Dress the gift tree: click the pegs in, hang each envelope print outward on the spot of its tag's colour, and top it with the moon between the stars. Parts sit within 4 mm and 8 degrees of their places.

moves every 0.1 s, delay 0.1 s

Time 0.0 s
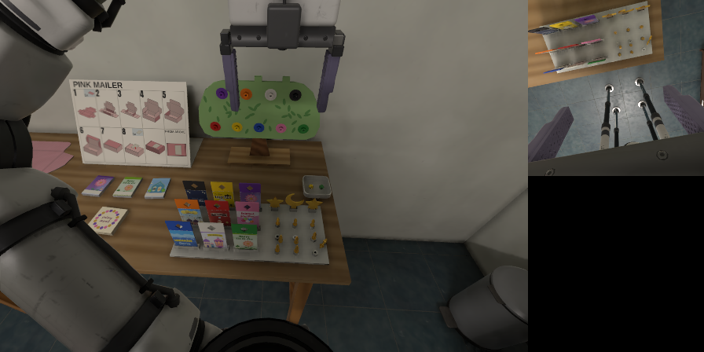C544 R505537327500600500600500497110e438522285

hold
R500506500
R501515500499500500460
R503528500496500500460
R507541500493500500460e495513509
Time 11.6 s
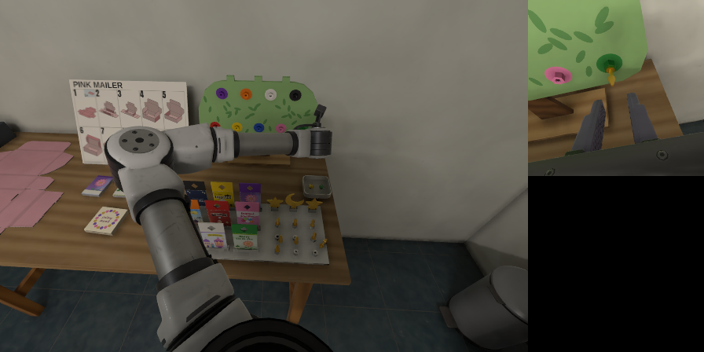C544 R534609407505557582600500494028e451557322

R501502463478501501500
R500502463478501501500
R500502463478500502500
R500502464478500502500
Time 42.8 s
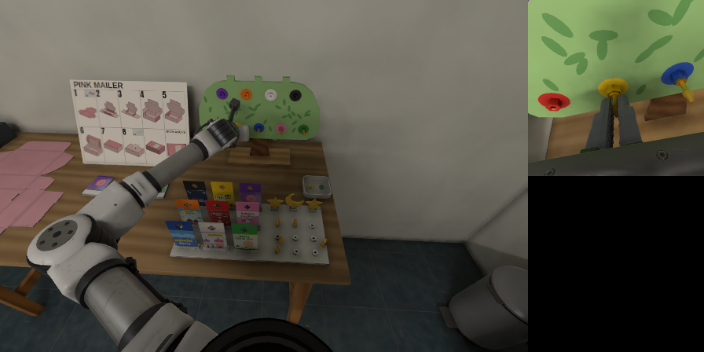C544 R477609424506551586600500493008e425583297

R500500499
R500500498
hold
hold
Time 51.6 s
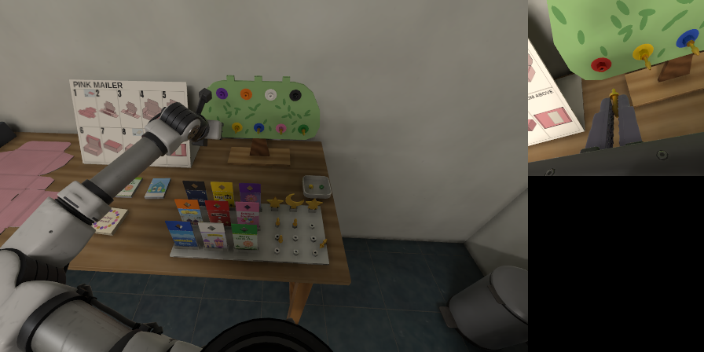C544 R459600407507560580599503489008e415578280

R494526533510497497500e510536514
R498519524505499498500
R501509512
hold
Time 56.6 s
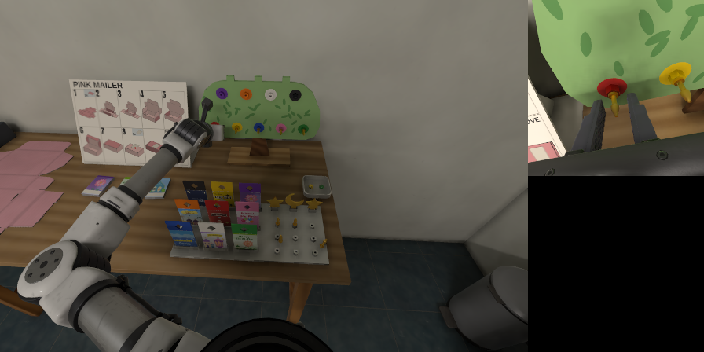C544 R457609425506550586600500493028e421590290

hold
R500500492
R500500483
R503499472498501501500
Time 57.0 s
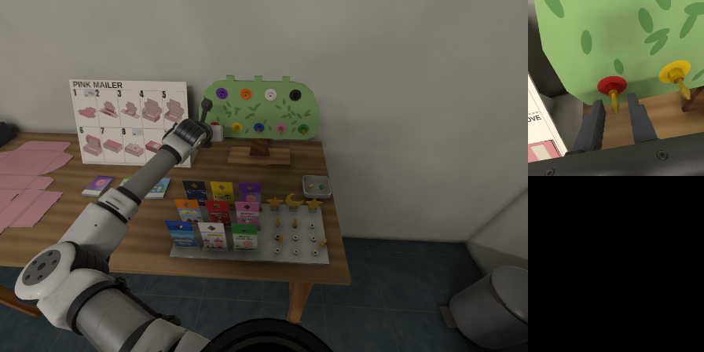C544 R457609423506550586600500493028e421590289

R508498466495502503500
R515496463489504505500
R520496465485506507500
R524495467483508508500
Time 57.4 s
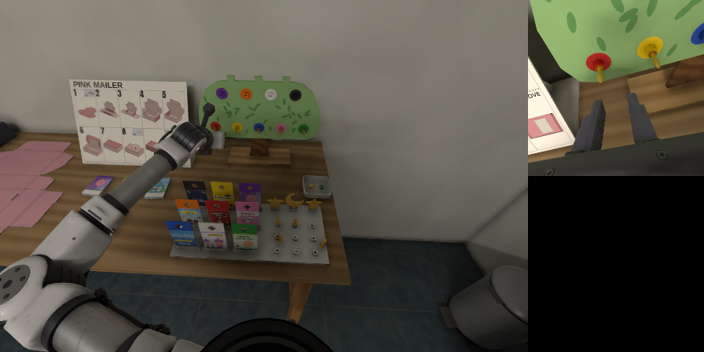C544 R461608410506558581599504489028e417587282

R525496468483508508500
R526496468482508508500e504470509
R527496469482508508500e506471511
R528497470482508508500e509472515
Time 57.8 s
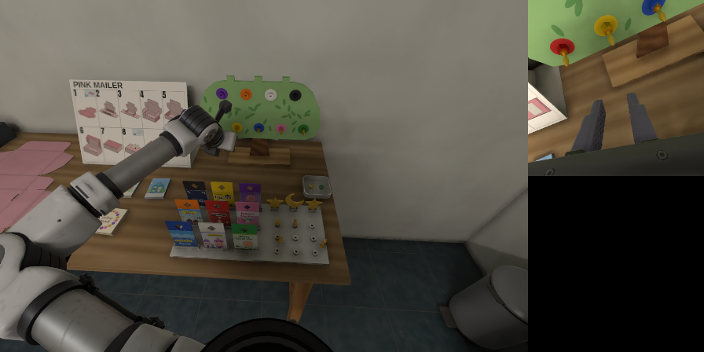C544 R471607397506576565597511477028e417573283

R528497471482507509500
R528497471482507509500
R529498471483508508500
R529499471483508508500
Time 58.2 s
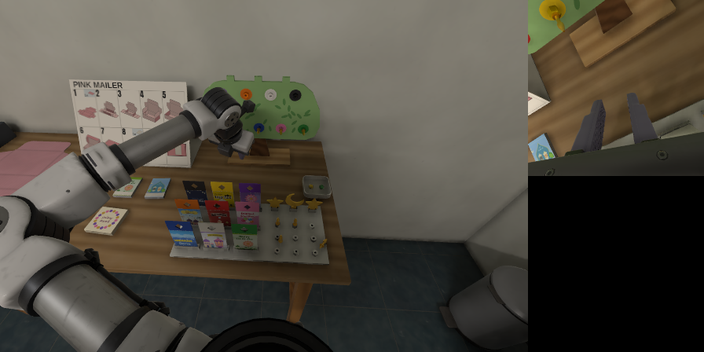C544 R481606385502589545592516465028e421562289

R529499471482507508500
R529500472482507508500
R529501472482507508500
R529502472483508508500
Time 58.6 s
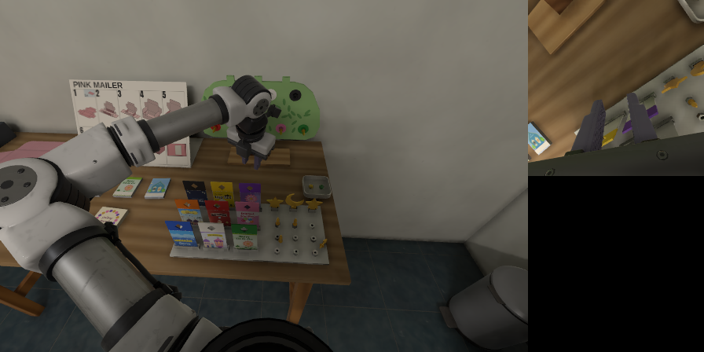C544 R493605373495597523586516452028e428553297

R529503472483508508500
R529504472483507508500
R529506473483507509500
R529508473483507509500
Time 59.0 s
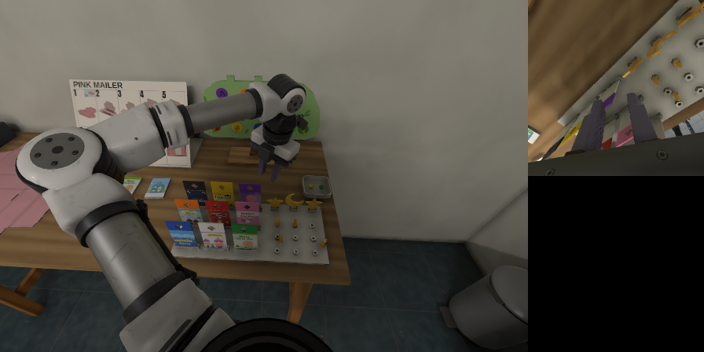C544 R504607362485599501579513440028e438549307

R529511474482507508500
R527514475482507508500
R526519476483507508500
R522526480484507508500
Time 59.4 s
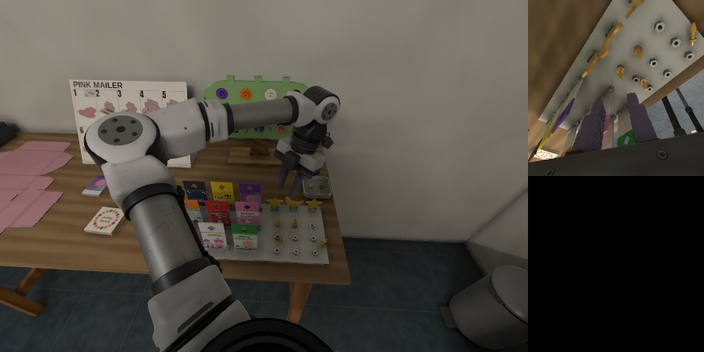C544 R515611352472594480571506430028e450549319

R519531483486506507500e530513521
R511530490491504504500e523504513
R505524495496502501500e513500506
R501514499
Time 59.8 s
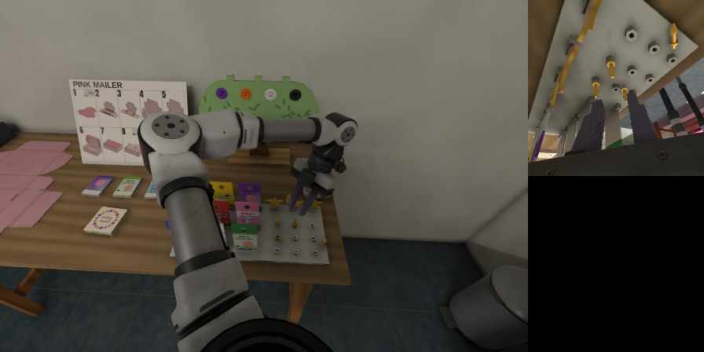C544 R521623346463587467566500425028e462554327

hold
R500500501500500500500
hold
hold
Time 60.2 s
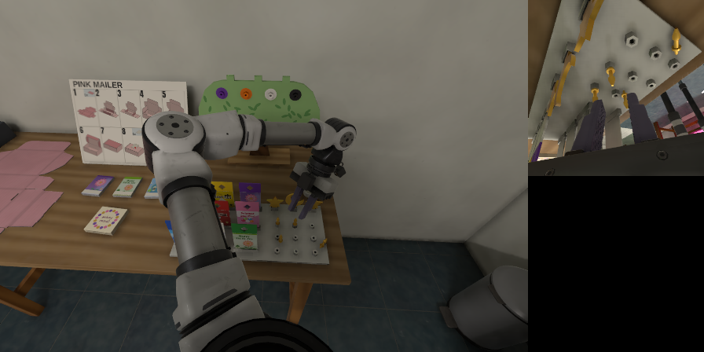C544 R522625346463587467566499425028e463554328

R500508500
R500515500500500501500
R500520500
R500520501
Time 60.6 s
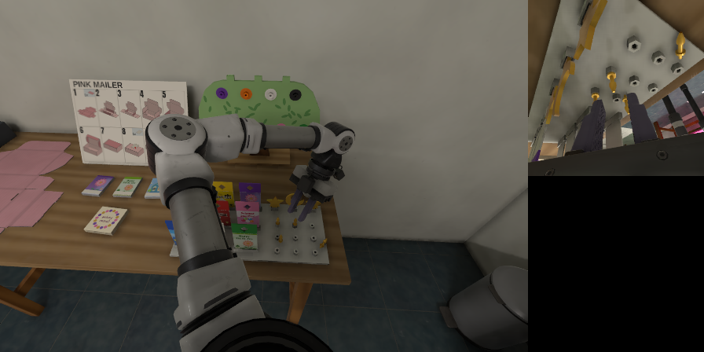C544 R521628346462586467566500425028e464555328

R500518500
R500515500501500500500
R500509500
hold
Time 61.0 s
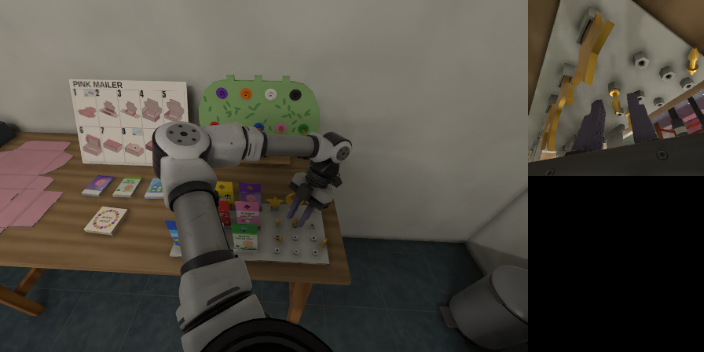C544 R521635346462586467566500425028e464559329

hold
R500500500500500500472
hold
hold
hold
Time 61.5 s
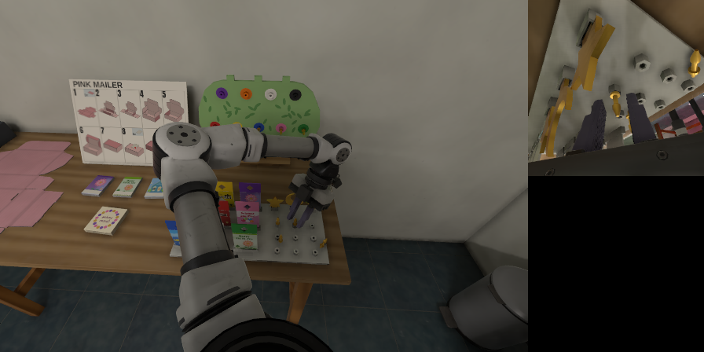C544 R521636346462587467566500425019e464560329

hold
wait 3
R500491500
R499481501501499500500
R493470507505498497500
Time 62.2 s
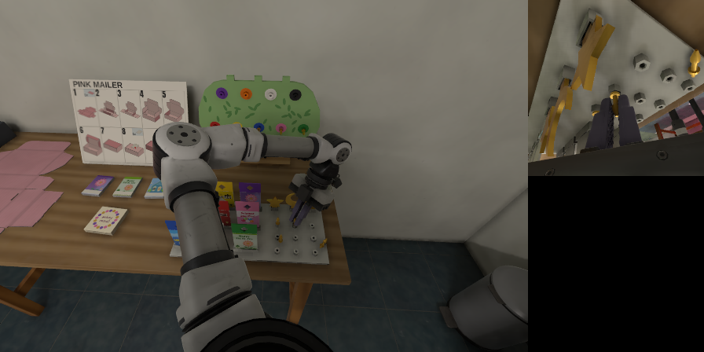C544 R521635346462586467566500425008e464559329

R486465514509496495500
R480465520514494493500
R479469522516493492500
R477473523517492492500
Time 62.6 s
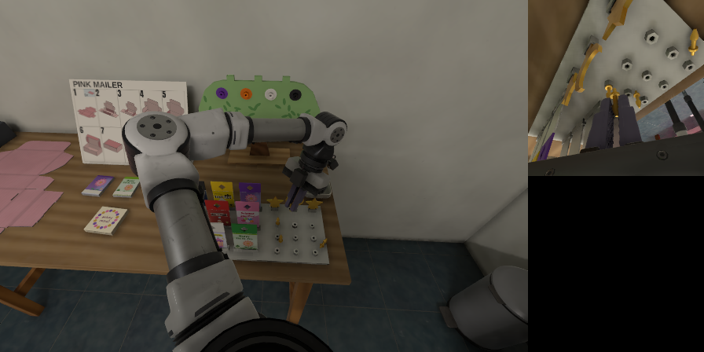C544 R517622351469592476570505428008e457551323

R476475524518492492500
R476476525518492491500e467499473
R476476526518493491500e467507474
R475478527518493491500
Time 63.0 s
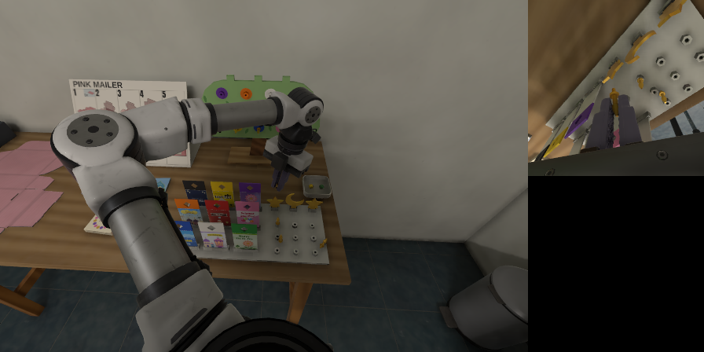C544 R508612361481598497578513438008e444546312

R475478527518492492500
R475479527518492492500
R475479527518492491500
R475480528518493491500
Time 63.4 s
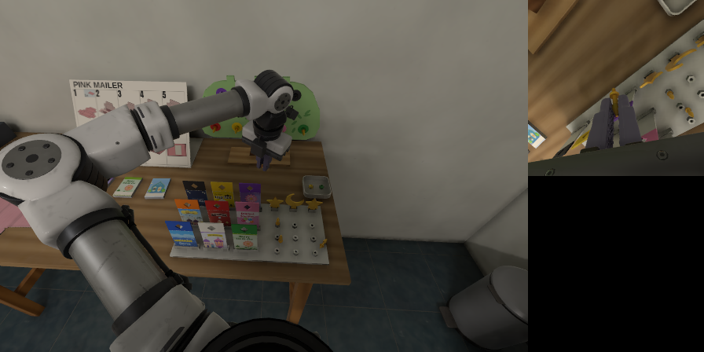C544 R498603371493598519585516451008e433548302

R475480528518493491500
R475480529518492492500
R475481529518492492500
R476481529518492492500e487510482
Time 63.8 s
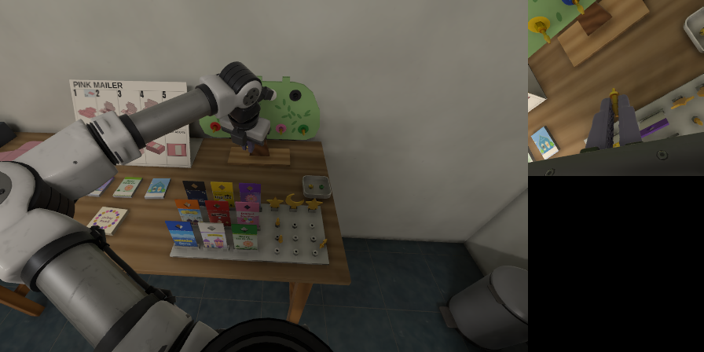C544 R488595383501591542592516464008e425552292

R476482530518493491500e488509482
R476482531518493491500
R476483531518492491500
R478484531518492491500
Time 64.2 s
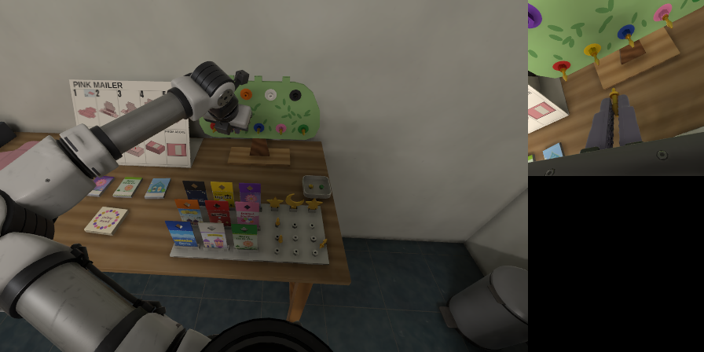C544 R479587395506577563597512477008e421555286

R478484533518492492500
R479485536518493492500
R482487537516493492500
R488491533511495495500
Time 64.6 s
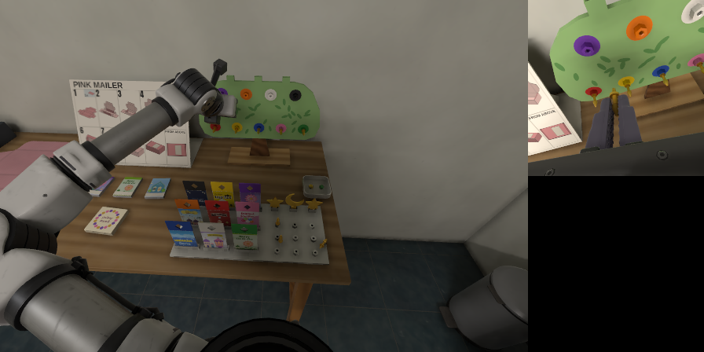C544 R470581408506559580599504489008e419563285

R495495527506497498500
R499499516
hold
R500500500
